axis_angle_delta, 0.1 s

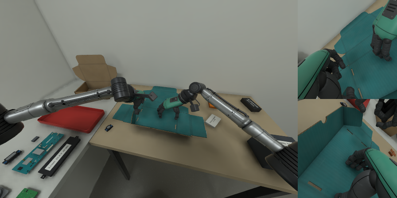R 552 -44 17, 2 0 -100, 8 100 0, 69, tips 15 5 125, 21 89 125, 4 89 126, -12 90 122, -28 92 108. L 535 105 90, 7 -1 -100, -99 14 -7, 28, tips 16 -17 107, 16 -77 108, 6 -44 74, -10 -41 66, -22 -39 60. Base. Head 7 29. Camera 170 11 451, 77 11 -63, 12 -99 -2

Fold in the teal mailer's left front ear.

right position: 0.0 -0.1 -1.3; rotation: -0.83 0.54 -0.13 1.5; gripper: 7.8; thumb: 0.1 -0.4 0.0; index: 0.0 0.0 0.0; middle: -0.2 1.1 0.2; ring: 0.0 0.0 0.0; little: 0.0 0.0 0.0
left position: -4.3 -1.4 -0.4; rotation: 0.12 -0.99 0.00 1.0; gripper: 2.8; thumb: 0.0 0.0 0.0; index: 0.0 0.0 0.0; middle: 0.0 0.0 0.1; ring: 0.0 0.0 0.0; little: 0.0 0.0 0.0
base: 0.0 0.0 0.0
